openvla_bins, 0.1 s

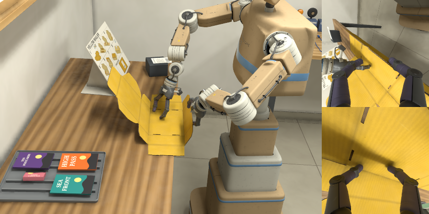R -14 28 2052, -37 88 29, 45 44 -77, 59, tips 0 -38 146, 0 37 147. L 137 33 1922, -25 29 92, 21 95 -24, 63, tips 0 41 146, 0 -38 146. Base. Camera 1048, 3 -87 -49

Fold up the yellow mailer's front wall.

128 128 128 128 128 128 125 128 128 128 128 128 128 117 127 128 125 129 137 97 128 127 128 128 128 128 128 128 128
